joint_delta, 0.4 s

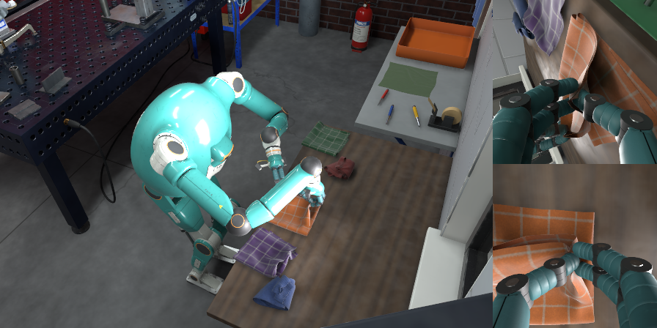R joints 84 34 -39 90 70 -102 62, 536 -30 846, 0 22 -97, 100 0 0, 0, tips 0 -4 142, 12 6 145, -12 6 145. L joints 49 40 -42 138 25 -64 17, 416 -30 847, 51 -69 -52, -17 51 -85, 0, tips 0 5 143, 12 -5 145, -12 -5 145. Torso joints 396. Base. Camera 800 -1060 2078, -33 63 -70, 91 42 -4

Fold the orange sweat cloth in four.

R549466416452485512528500t500516491i500485493m500485493 L428524522497481567512500t500482490i500515493m500514493
